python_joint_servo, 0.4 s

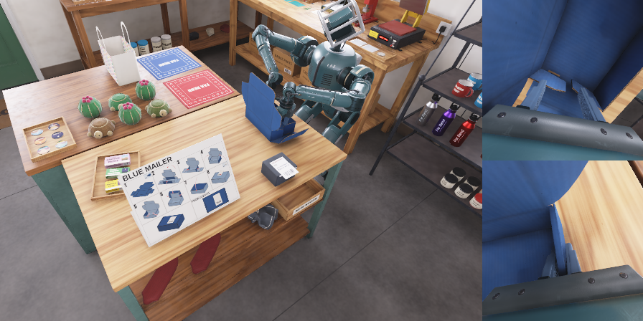R joints 116 21 -120 108 69 -63 96, 524 -71 30, 58 -3 -81, -4 -100 0, 13. L joints 106 32 -99 82 101 -89 -31, 536 162 80, 6 -1 -100, -98 -17 -6, 62. Torso joints 247. Base. Camera 1427 1004 1054, -42 -55 -72, -82 57 4
right.servo_j([2.020, 0.371, -2.101, 1.884, 1.202, -1.102, 1.684])
right.gripper.move(0.013)
left.servo_j([1.843, 0.559, -1.721, 1.426, 1.762, -1.559, -0.548])
left.gripper.move(0.062)
torso.move(0.247)
base.move(0.000, 0.000, 0.000)

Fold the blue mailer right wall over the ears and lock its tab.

right.servo_j([2.011, 0.369, -2.111, 1.904, 1.148, -1.107, 1.740])
right.gripper.move(0.000)
left.servo_j([1.870, 0.609, -1.694, 1.479, 1.773, -1.544, -0.365])
left.gripper.move(0.066)
